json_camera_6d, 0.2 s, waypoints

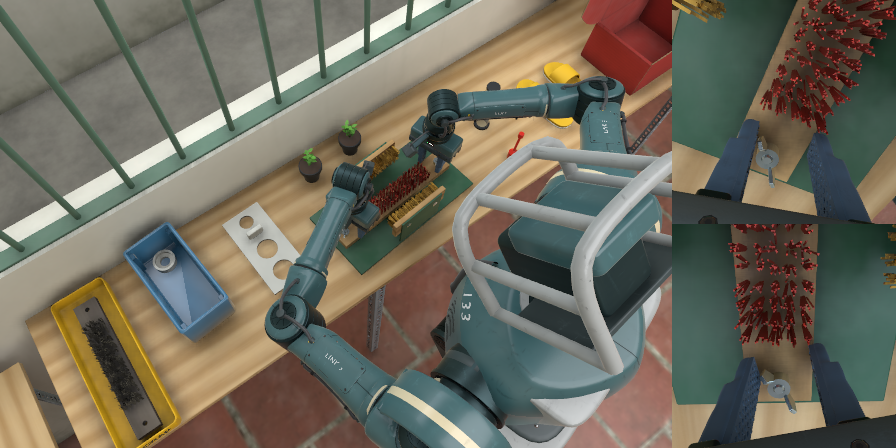R 227 -149 1311, 3 43 90, -79 -54 29, 38. L 40 6 1244, 5 43 90, 79 54 -30, 38. Base. Camera 1166, -4 -43 -90
{"right": {"position": [0.227, -0.149, 1.311], "rotation": [-0.613, 0.719, -0.326, -0.789, -0.542, 0.288], "gripper": 0.038}, "left": {"position": [0.040, 0.006, 1.244], "rotation": [0.613, -0.725, 0.314, 0.788, 0.537, -0.300], "gripper": 0.038}, "base": [0.000, 0.000, 0.000]}

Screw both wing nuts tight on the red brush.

{"right": {"position": [0.241, -0.154, 1.315], "rotation": [-0.613, 0.718, -0.329, -0.790, -0.542, 0.288], "gripper": 0.038}, "left": {"position": [0.024, 0.014, 1.242], "rotation": [0.614, -0.725, 0.313, 0.788, 0.539, -0.299], "gripper": 0.038}, "base": [0.000, 0.000, 0.000]}
